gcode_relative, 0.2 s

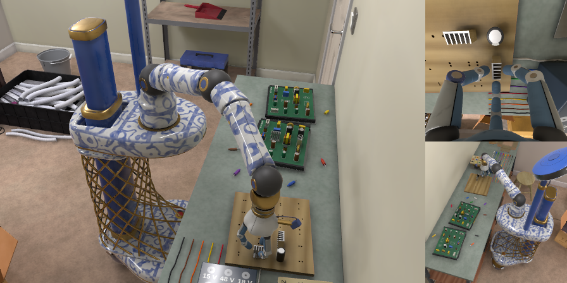R 495 -442 56, -1 0 -100, -47 -88 0, 29, tips 0 -22 146, 20 11 147, -20 11 147. Base. Camera 512 -1126 940, -17 78 -61, 98 22 0

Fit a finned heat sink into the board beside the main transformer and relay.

G91 G1 X0.4 Y0.2 Z-4.6 A0.0 B0.0 C0.0 S29.1
